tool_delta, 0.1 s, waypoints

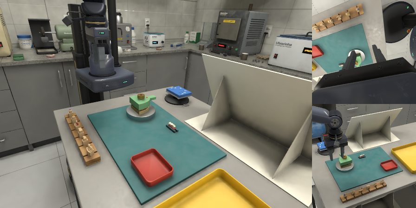R -199 163 644, 0 100 0, -55 0 83, 51. Camera 375, 2 45 89, 100 -5 0

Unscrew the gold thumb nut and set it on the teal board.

R414431500500500608500
